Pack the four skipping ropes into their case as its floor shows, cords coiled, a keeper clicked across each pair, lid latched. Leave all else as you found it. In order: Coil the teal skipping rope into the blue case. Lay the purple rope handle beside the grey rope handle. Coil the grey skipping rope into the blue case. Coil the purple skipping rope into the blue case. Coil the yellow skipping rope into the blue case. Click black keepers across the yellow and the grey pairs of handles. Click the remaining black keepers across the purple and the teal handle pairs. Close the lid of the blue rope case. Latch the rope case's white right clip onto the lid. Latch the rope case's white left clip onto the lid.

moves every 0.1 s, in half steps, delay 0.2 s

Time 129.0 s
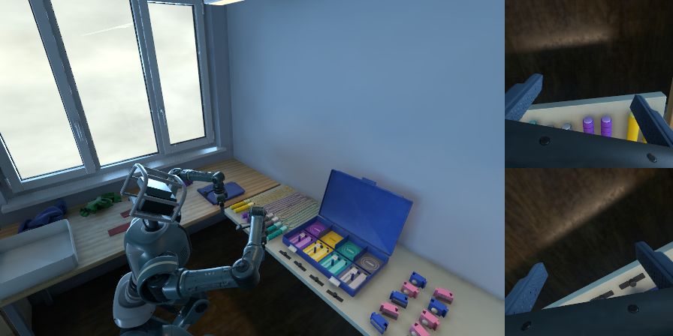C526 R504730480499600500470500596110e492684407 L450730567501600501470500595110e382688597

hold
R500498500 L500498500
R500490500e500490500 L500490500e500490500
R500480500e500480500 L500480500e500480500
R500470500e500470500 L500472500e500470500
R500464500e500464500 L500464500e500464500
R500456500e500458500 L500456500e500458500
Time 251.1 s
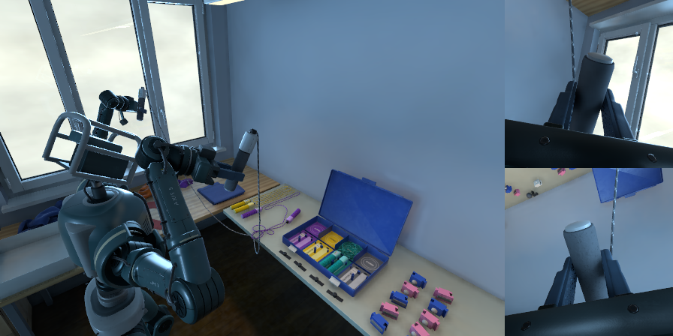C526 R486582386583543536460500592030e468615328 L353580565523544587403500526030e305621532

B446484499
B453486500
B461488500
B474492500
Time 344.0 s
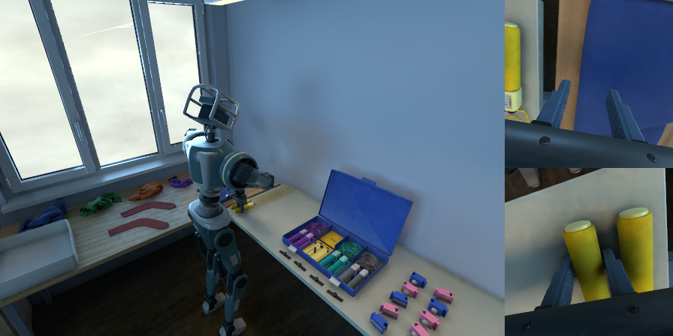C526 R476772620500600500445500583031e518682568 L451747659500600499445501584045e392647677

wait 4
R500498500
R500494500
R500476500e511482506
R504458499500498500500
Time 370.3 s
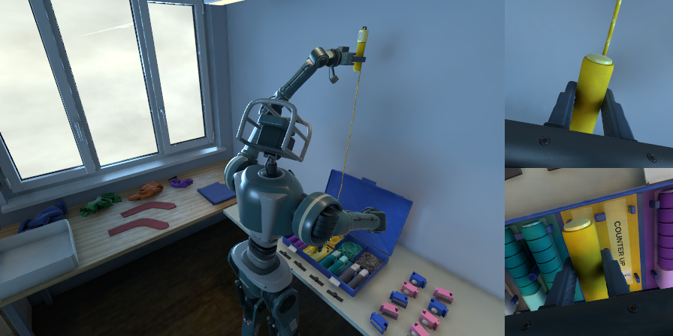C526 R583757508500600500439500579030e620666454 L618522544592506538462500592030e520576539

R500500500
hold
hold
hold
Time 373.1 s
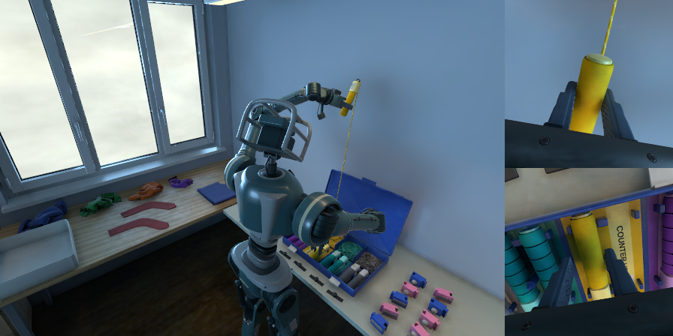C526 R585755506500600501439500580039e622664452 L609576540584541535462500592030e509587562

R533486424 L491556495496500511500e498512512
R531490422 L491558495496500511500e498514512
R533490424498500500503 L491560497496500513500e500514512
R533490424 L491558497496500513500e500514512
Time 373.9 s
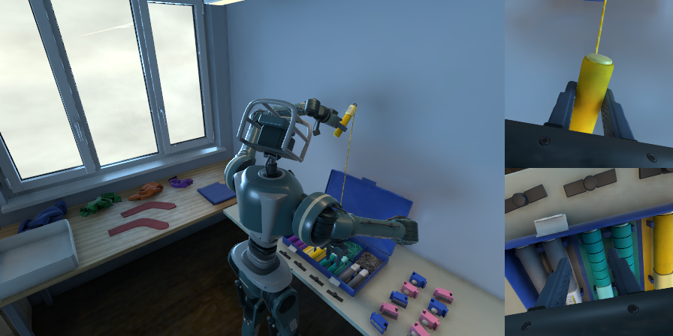C526 R597749476500600501440500580045e632654421 L606600538577555532462500592030e509593568

L491560497496500513500
R500500500 L491560497496500513500
L493562495496500513500
L493560497496500511500
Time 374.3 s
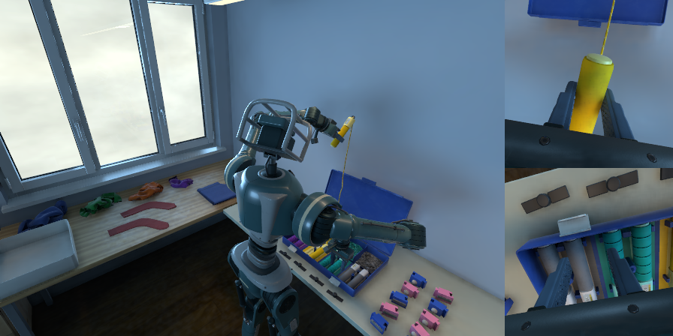C526 R599748472500600500439500580045e633653418 L604613538571563530462500592030e510597570

L491562497496500511500e503516510
L491562497494500511500e501514508
L493560497494500511500
L493562497496500511500
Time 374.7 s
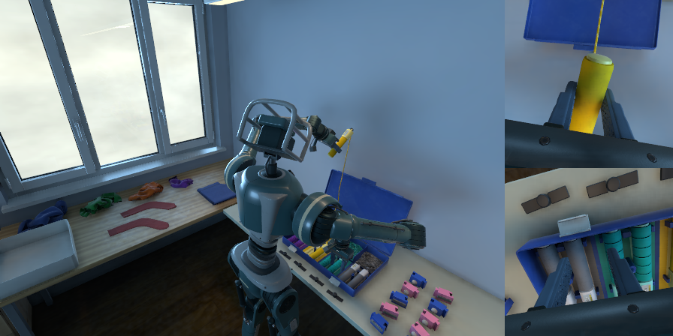C526 R599748472500600500440500580045e632653418 L602628537565571527462500592030e511600572

L493564497496500511500
L493566497496500511500
L493566497496500511500
L493566497496500513500e511520506
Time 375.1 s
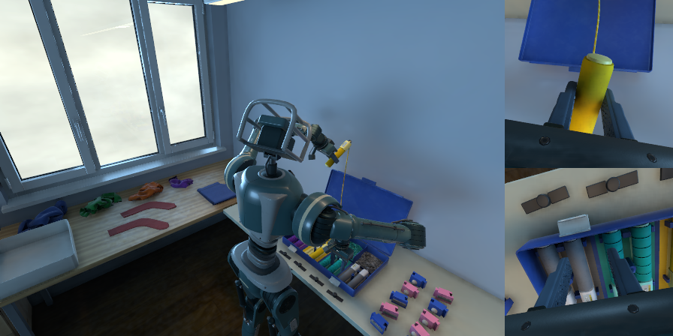C526 R599748472500600500439500580045e633653418 L601640537560576525462500592030e513606574

L493568497496502513500e511518504
L493568495496500511500
L493570495494498511500
L493572495494498513500
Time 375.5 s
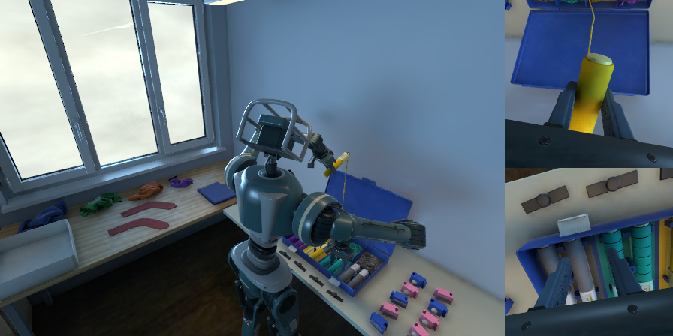C526 R599748472500600500440500580045e632653418 L599657536552583522462500592030e516610576

L495574495494498513500
L495576495494496513500
L495576495494494513500e525526494
L495576493494494513500
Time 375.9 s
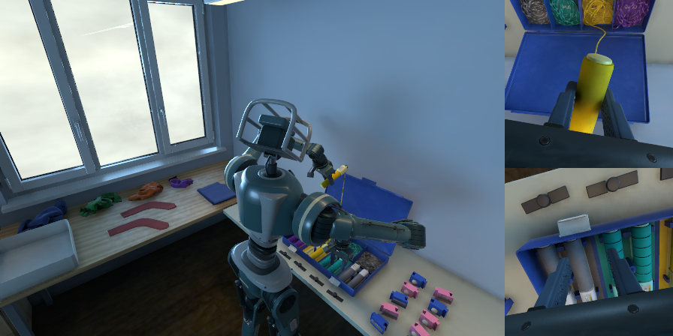C526 R599748472500600500440500580045e632653418 L598671535544588519460500592030e520618576

L495576493494494513500
L497578492494494515500
L497578494494494513500
L497578492494494513500e523538492
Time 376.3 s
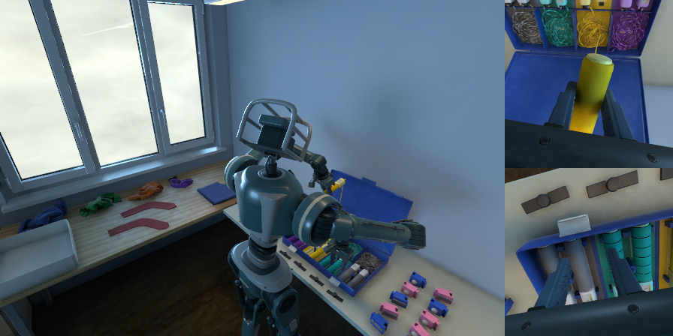C526 R599748472500600500440500580045e632653418 L597688534534593517456500590030e525625575

L497580492492492513500e523538490
L499580492492492513500e526540486
L499580492494492513500
L500584490492490513500
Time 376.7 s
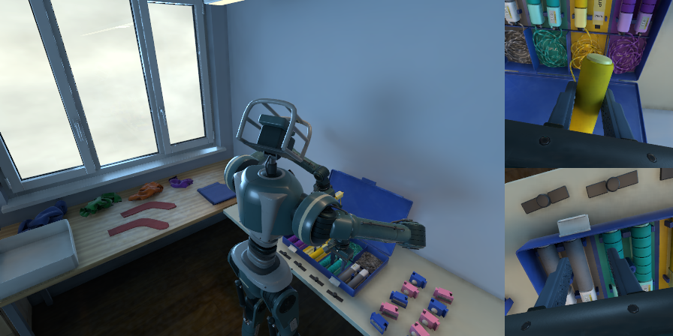C526 R599748472500600500439500580045e632653418 L597705532523596513451500587030e531634573

L502588488492488511500
L502588490492488511500
L502584490492488511500e521550477
L501580492492492511500
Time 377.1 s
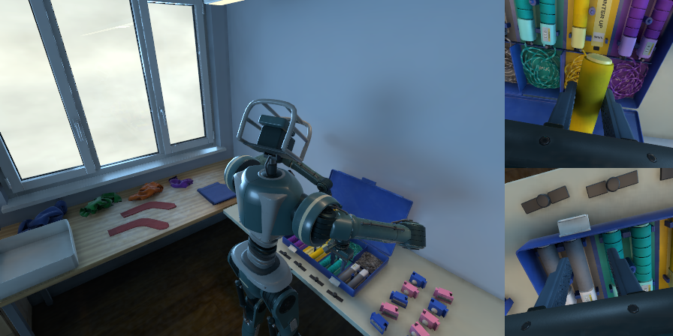C526 R599748472500600500440500580045e633653418 L597724530513599508444500583030e536646569

L497574496493494509500
L490570498493496509500
L484564498493500509500
L475556496
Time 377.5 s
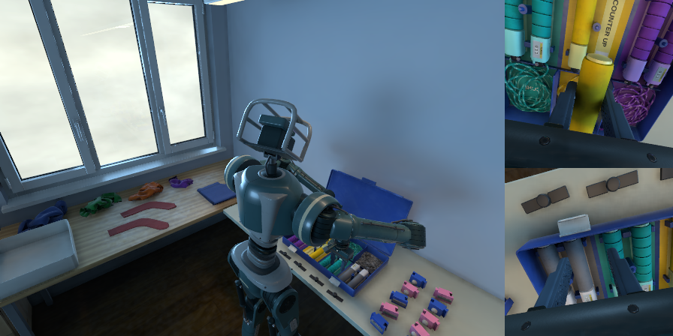C526 R599748472500600500440500580045e632653418 L597743528503600502439500579030e538656565

L469546493498500502500e490518502
L459530486
L454516479
L449510471
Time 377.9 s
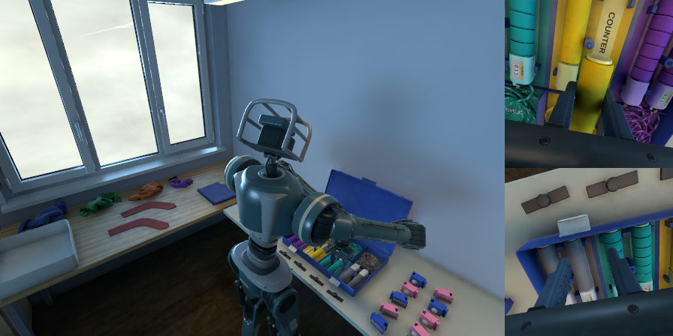C526 R599748472500600500440500580045e632653418 L592753527500600500439500580030e536662564

L445508470
L449506471
L460502476e493502505
L478500487e498496502
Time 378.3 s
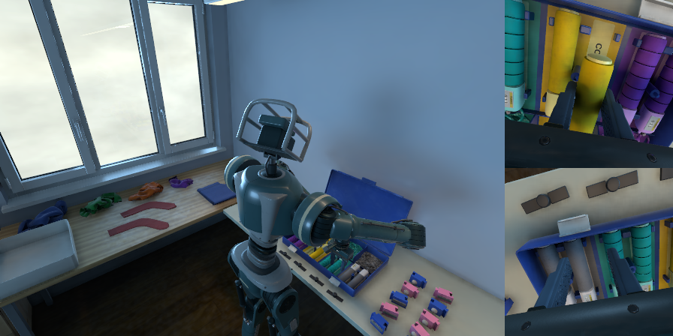C526 R599748472500600500439500580045e632653418 L580755521500600500439500579030e533663567

L493500495
hold
hold
hold
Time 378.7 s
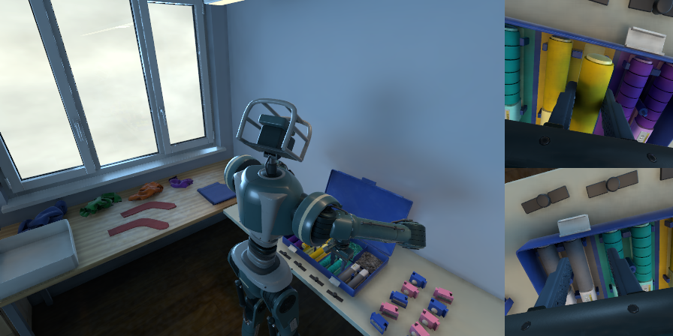C526 R599748472500600500440500580045e632653418 L576755518500600500439500579030e533663567

L502516500
L502532498
L500538498
L500534500
L500532500
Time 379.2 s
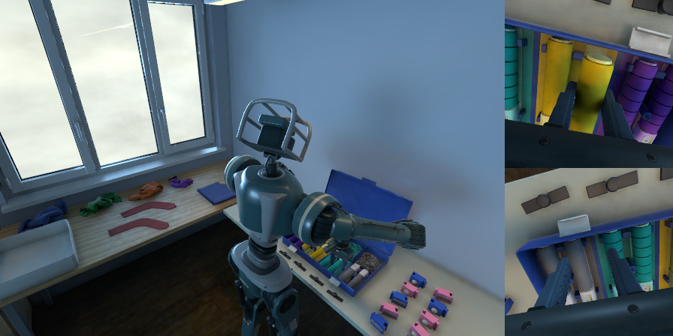C526 R599748472500600500440500580045e632653418 L576760518500600500439500579030e533666565

L500532500
L500530498
L500524500500500500510
L500514498498500500509
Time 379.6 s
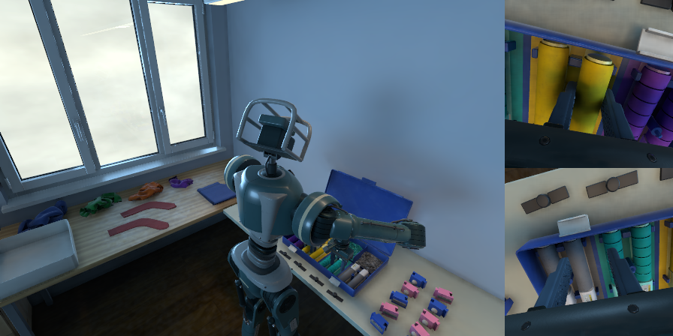C526 R599748472500600500439500580045e632653418 L576767518500600500439500579030e533671563

L500506498
L500500500500500500500
hold
hold
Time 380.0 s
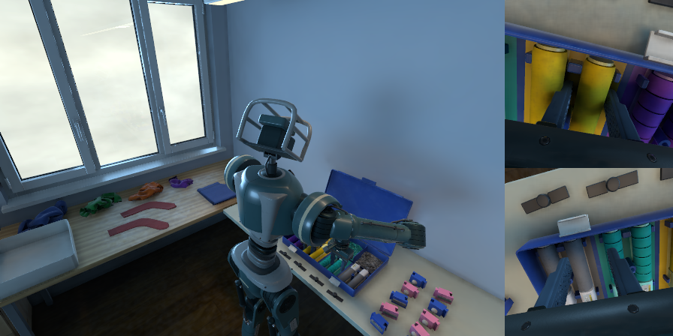C526 R599748472500600500440500580045e632653418 L576769518500600499439500579039e533672562

L500498502
L500482502e505484507
L500460500e506470513
L500436498
R499502496500498500497 L497424490
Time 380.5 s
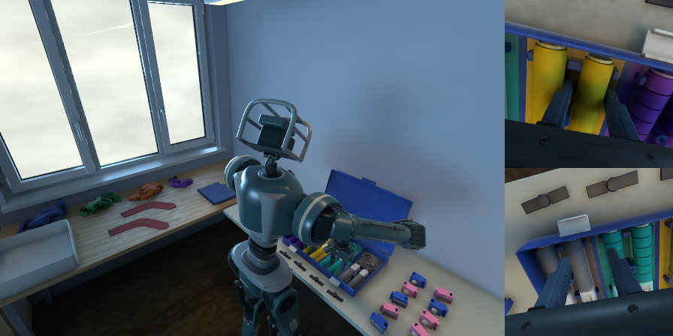C526 R599748472500600500440500580045e633653418 L576763518500600500439500579039e533669564

R492508477500496500500 L474446460
R487516453500494500496 L450478427500502500497e514500488
R480526424500488500500e487526431 L440498410
R476532409500486500500e480532410 L444504413500502500500
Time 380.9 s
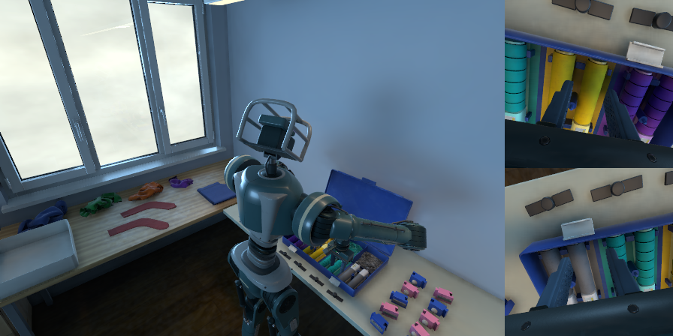C526 R598750467500600500437500578038e632654414 L571754510500600500440500580036e534664566

R477526418500488500500e478524424 L455504434
R484518446500490500500e482516448 L471502458
R492510473 L485502480
R498504490500500500497
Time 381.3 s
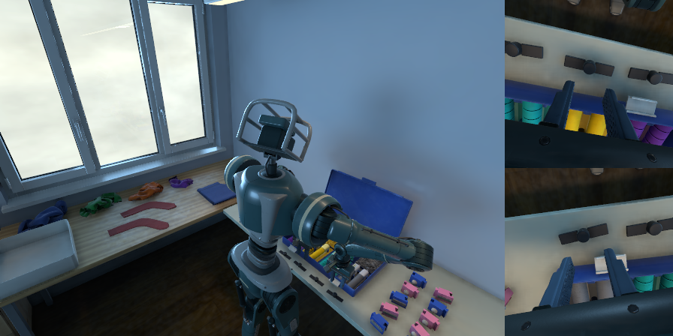C526 R593756450500600500430500571038e628659398 L561755495500600500440500580036e537668560

hold
hold
hold
hold
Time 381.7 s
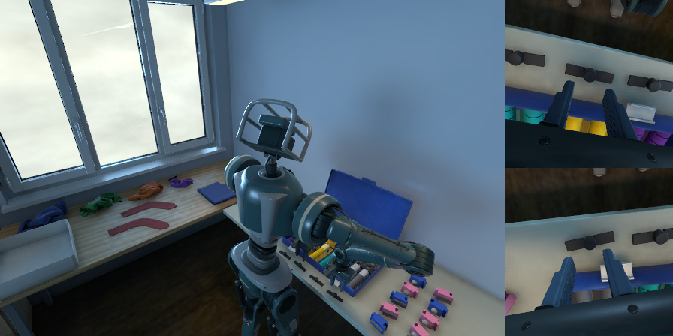C526 R593756449500600500430500572035e628660397 L561755495500600500440500580036e538669560

R500516502 L500516500
R500532502 L500534500
R498544500 L500544500500502502500
R498546502 L500548500
R500540502 L498542500
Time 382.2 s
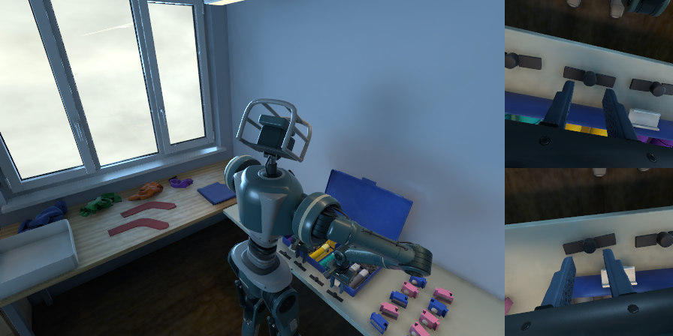C526 R593762449500600500430500572035e627663399 L561761495500600500441500580036e537672558

R500530502 L498530500
R500524500 L500524502
R498520500 L500520500
R500512500 L500512500
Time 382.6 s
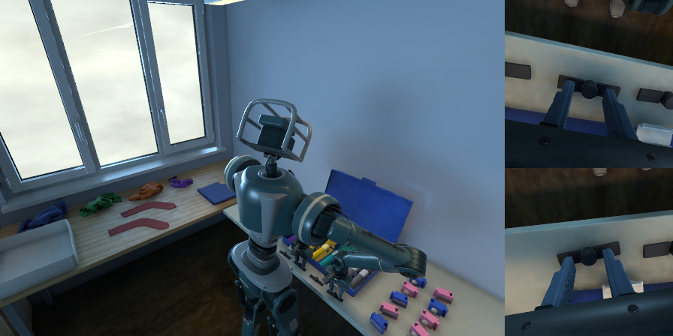C526 R593769449500600500430500572035e626667402 L561768495499600500441500581036e536677556

R500506500500500500464 L500506500500500500464
hold
hold
hold
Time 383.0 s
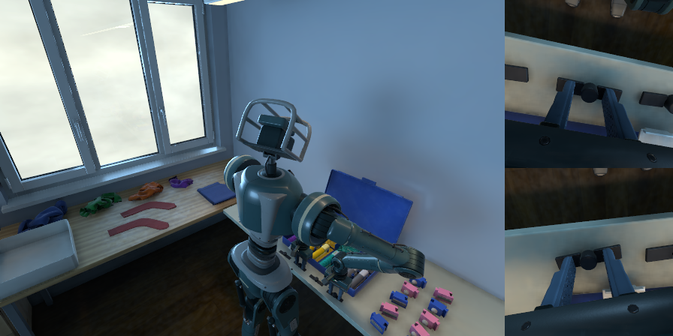C526 R593770449500600500430500572026e626668402 L561769494500600499441500581027e536677555

hold
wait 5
R500500498 L500500502
R500484498e506486499 L500484502e507486503
R500462500 L500462502502500500500e509474509
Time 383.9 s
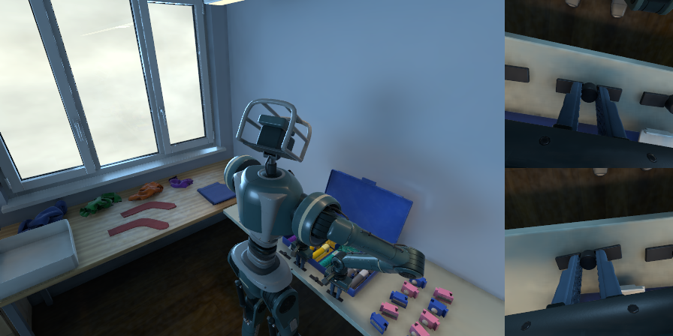C526 R593770449500600500430500572019e626668402 L561769494500600499441500581019e536677556

R502434500 L500434500e509464517
R507418505 L505420505e508454523
R530430524498504500500 L528432524e504452526
R557458544498506500500 L551458545e500458524
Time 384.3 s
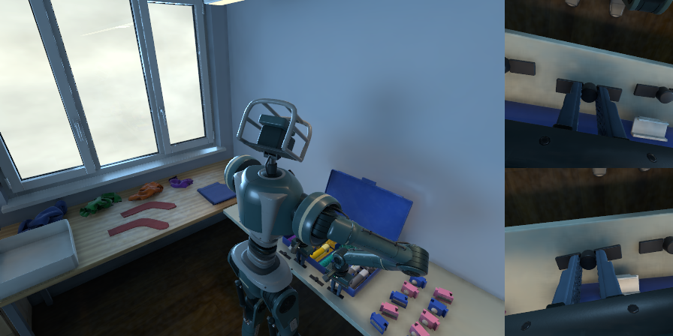C526 R593760449500600500430500572019e628660398 L561759495500600500441500581019e537670559

R574482557500508500500 L566482561500498500500e497466521
R578496563500508500500 L571496566
R578500563500510500500 L573500566500498500500
R574500557502508500500 L568502562500498500500
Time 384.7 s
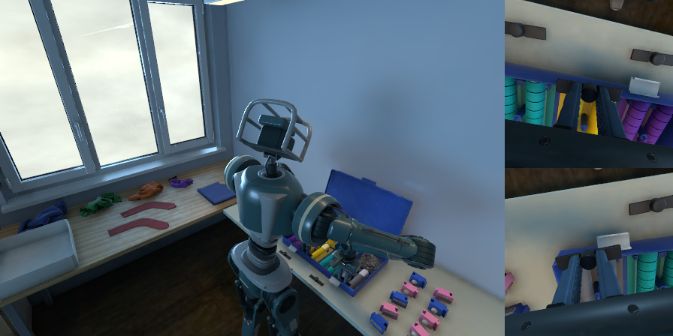C526 R605752459500600500434500575019e631655404 L572751505500600500440500580019e537663563

R557500544502506498500 L550502549
R539500530500504498500 L533502531
R519500515 L517500516
hold
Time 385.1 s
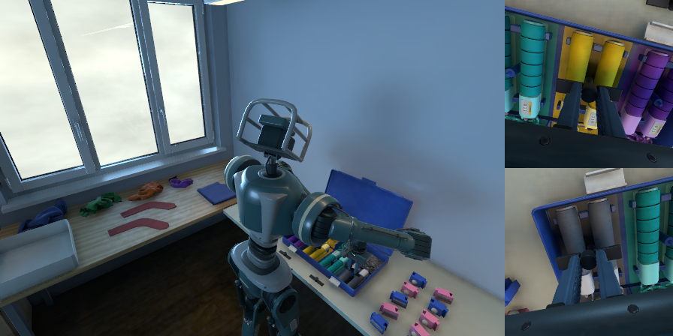C526 R619752470500600500438500579019e632655410 L584751517499600500440500580019e537662564

hold
hold
hold
hold
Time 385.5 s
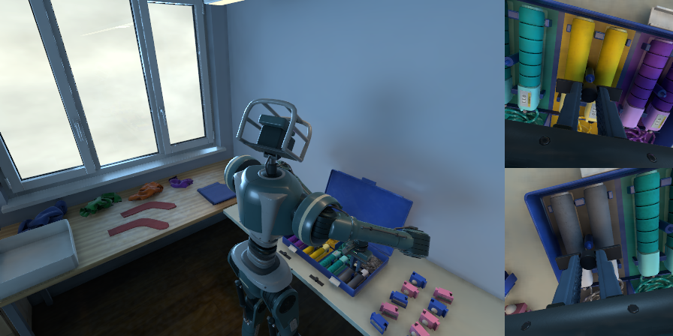C526 R621752471500600500438501579019e632655411 L586751518500600500440500580019e537662564

R500502498
hold
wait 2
R500518502500502500500 L500518500500502500500
R502532502502502502500 L500532502500506500500
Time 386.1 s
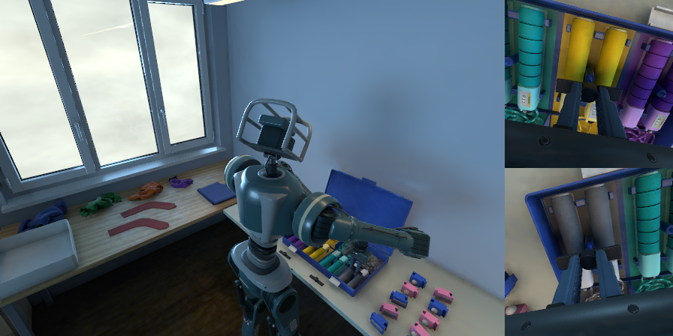C526 R621752471500600500438501579019e632655411 L586751518500600500440500580019e537662564

R502532502 L500530500e503512491
R500522502 L500520500e503506493
R500514500 L500514500e501506496
R500514500 L500514500e499508496
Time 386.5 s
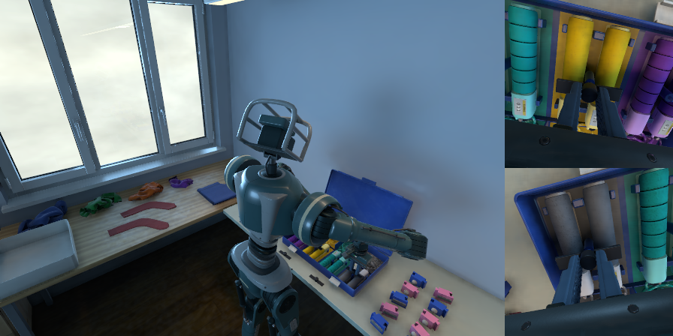C526 R621758472500600501439499579019e631659412 L586757518500600500442500581019e537665562

R500514500 L500514500e499508496
R500514500 L502514500e499506496
hold
hold
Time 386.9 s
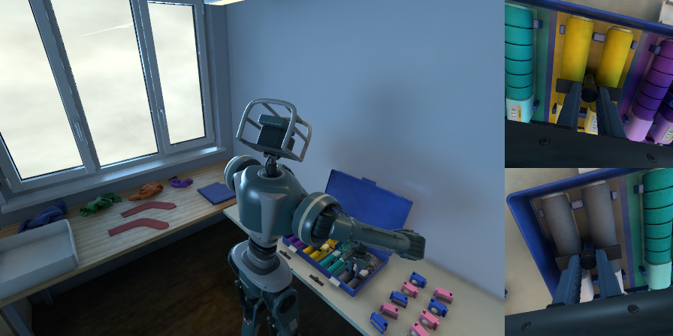C526 R621761472500600500439500579019e631660413 L586759518500600500442500581019e537666561

hold
R500512500 L500514500
R500520500 L500522500
R500528500 L500530500
R500536500 L500536500
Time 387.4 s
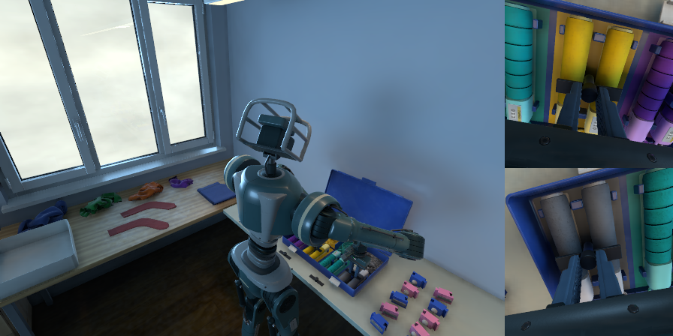C526 R621761471500600500439500579019e631660414 L586760518500600500442500581019e537666561

R500538500 L500538500
R500536500e498514512
R500524500 L500526500
R500512500 L502514500
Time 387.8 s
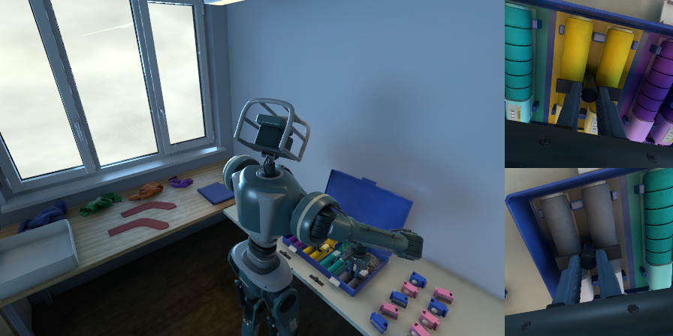C526 R621761472500600500439500579019e631660414 L586760518500600501442500581019e537667561

R500504500 L502506500
R500498500 L502500500
hold
L502498500
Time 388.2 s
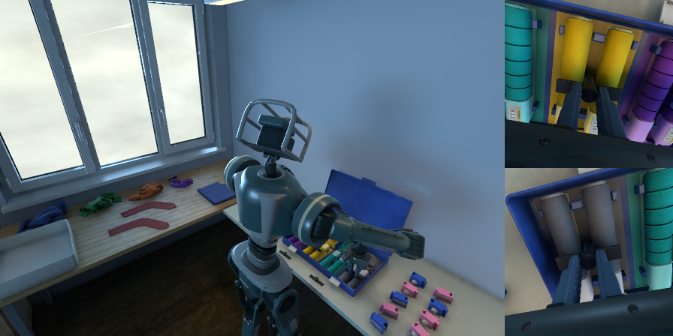C526 R621761472500600500439500579019e631660414 L586760518500600500442500581019e537667562

hold
hold
R500498500500500500517 L502500500500500500517
hold
L498502500
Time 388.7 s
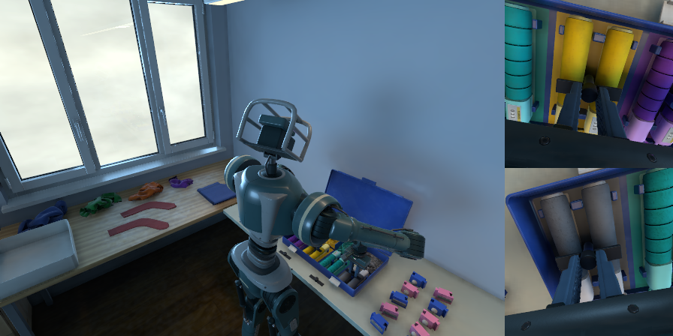C526 R621761472500600500439500579025e631660414 L586760518501600500442500581029e537667562

R500498500 L498500500
R500482500 L498484502
R496464501 L496466501e502474512
R474458500 L475458498500498500500
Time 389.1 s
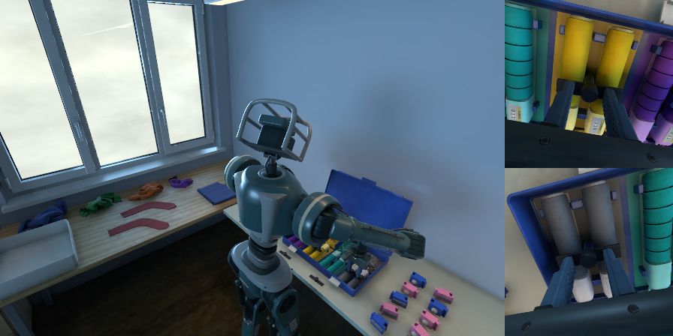C526 R621759472500600500439500579036e631659413 L586758518500600500442500581036e537666562

R445464498 L451462495500496500500
R419484500500498500500 L426480495500494500500
R405504500500496500500e498518525 L408502494500494502500
R397514500e495528535 L401512491498494502500
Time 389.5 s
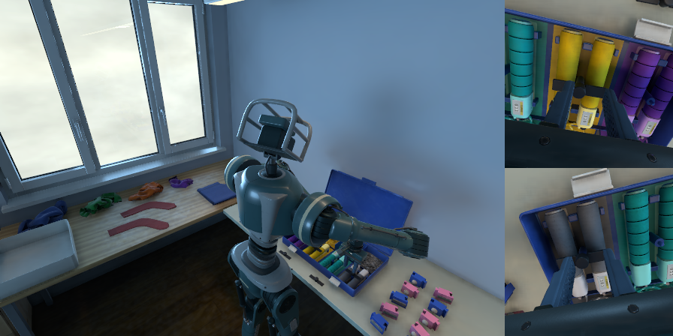C526 R610752472500600500439500579036e631657412 L576751518501600500440500580036e532661568

R399514499500496500500e492536538 L401512491498494500500
R399512499500496502500e488540540 L401512491500494500500
R407510500500496502500 L410510492
R427510501 L430508495500496502500
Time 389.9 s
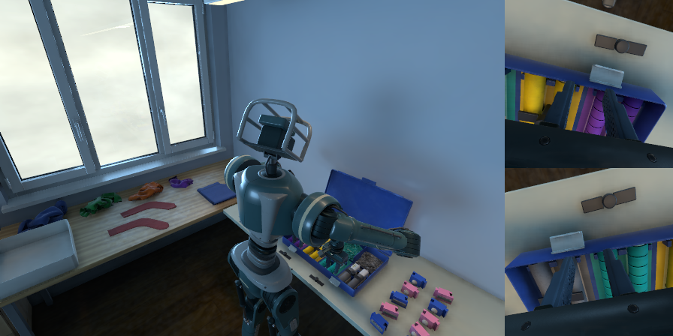C526 R588754471500600500436500577036e630664420 L554753516500600500436500577036e522663574

R451508499 L453506497
R476504500 L477504497
L494502499
R500500500
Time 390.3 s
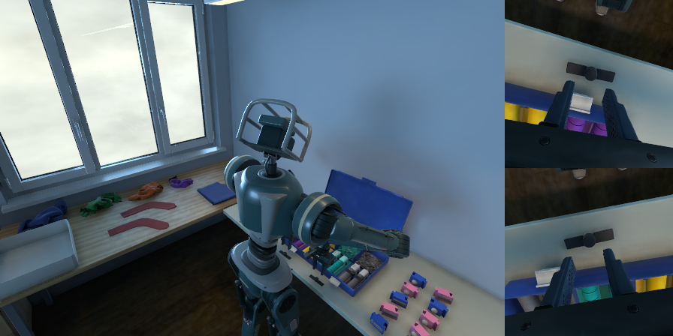C526 R577756471500600500436500576036e627670425 L544755515500600500435500576036e516665576

hold
R500502500 L500502500
R500516500 L500516500e504504497
R500532500500498498500 L500532502e505512493
R502544500 L500544502e502522490
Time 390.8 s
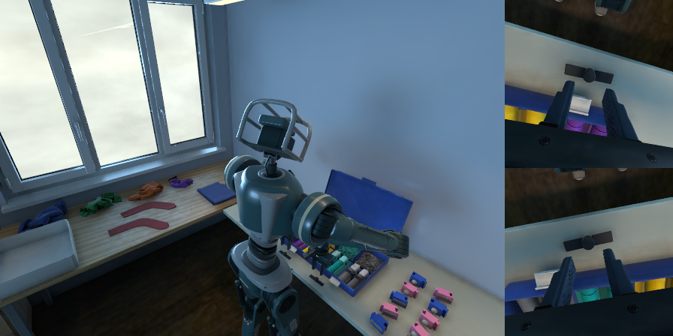C526 R576757471500600500436499576036e627671425 L543756515500600500435500576036e517666576

R500548498 L500550500e498528488
R500540500 L500542500e498524490
R500532500 L500532500e499518492
R502524500 L500524500500500498500e495516495
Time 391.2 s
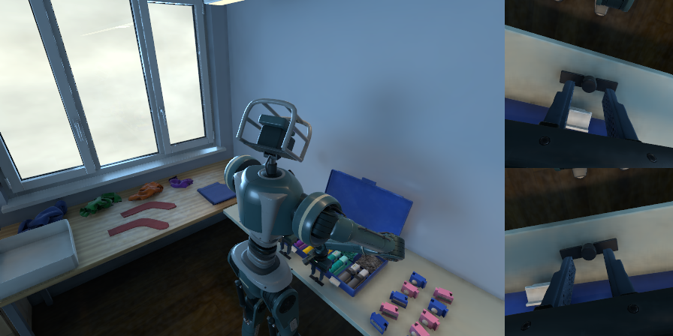C526 R577767471500600500435500576036e624675426 L544766515500600500435500576036e517671573

R500520500 L498520500e489518496
R498512500 L500512500e491512497
R500506500
R500506500500500500464 L500504500500500500464
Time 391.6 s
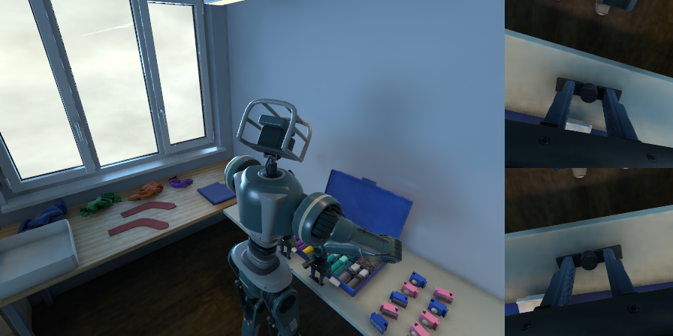C526 R577770471501600500435500576036e623677427 L543769515500600500435500576036e516674572

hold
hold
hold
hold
